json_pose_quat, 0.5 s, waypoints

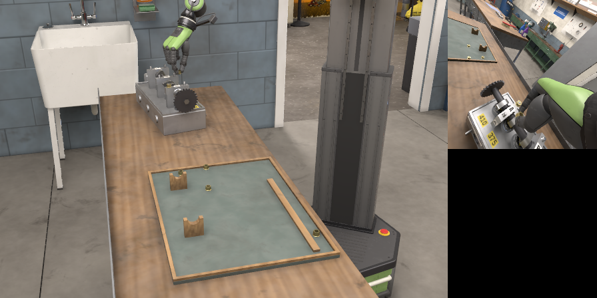R 409 -520 1049, 0 0 -100, 94 -35 0, 2, tips 15 35 124, 16 58 125, 7 45 63, -11 43 55. Base. Camera 1939 240 1562, -84 -33 -43, -36 93 -1
{"arm": {"position": [0.409, -0.520, 1.049], "rotation": [0.002, 0.822, 0.570, 0.001], "gripper": 0.002, "thumb": [0.015, 0.035, 0.124], "index": [0.016, 0.058, 0.125], "middle": [0.007, 0.045, 0.063], "ring": [-0.011, 0.043, 0.055]}, "base": [0.000, 0.000, 0.000]}

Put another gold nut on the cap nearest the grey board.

{"arm": {"position": [0.419, -0.496, 1.059], "rotation": [0.006, 0.799, 0.602, 0.008], "gripper": 0.000, "thumb": [0.016, 0.046, 0.121], "index": [0.018, 0.047, 0.121]}}
